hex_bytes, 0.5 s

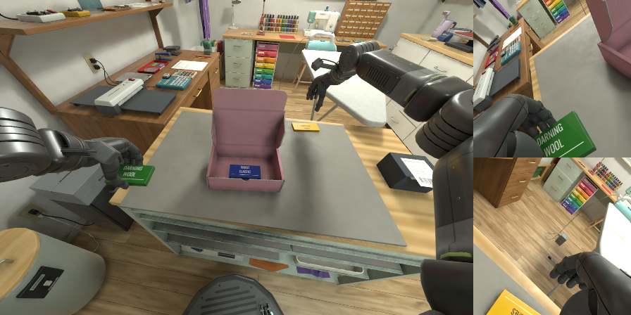R 330 326 615, 0 100 0, -2 0 100, 77, tips 15 1 124, 21 93 126, 4 93 125, -13 93 122, -28 94 107. L -260 331 240, 0 100 0, -3 0 -100, 53, tips 15 -13 124, 21 -80 125, 4 -81 125, -12 -81 121, -28 -78 109. Base. Head -9 39. Camera 468, 2 74 67, 100 -3 0

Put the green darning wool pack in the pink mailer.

7F7802802800800800338800800800800800800800800800800800800800800800D5D6F27D6800800800999800800800800800800800800800800800800800800800800800800800800
